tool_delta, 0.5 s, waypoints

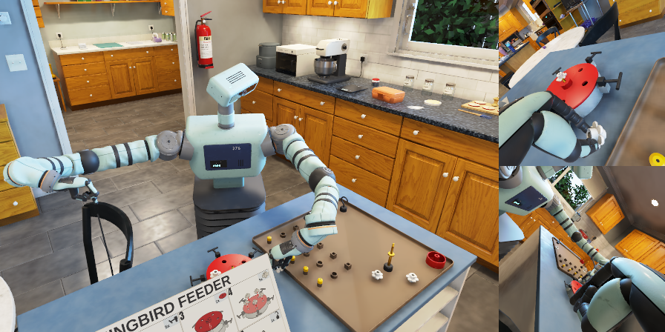R -469 551 864, 42 90 4, 90 -43 9, 0, tips 18 37 67, 15 40 105, 5 37 63. L 79 711 757, -3 98 20, 98 -1 19, 4, tips 13 -27 104, 14 -51 106, 5 -37 59. Base. Camera 752, 0 45 89, 100 1 0

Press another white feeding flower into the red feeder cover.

R500501500500500500500t501500500i500500500m500500500 L529459462501459501496t501490497i501510496m500500496 B500500500
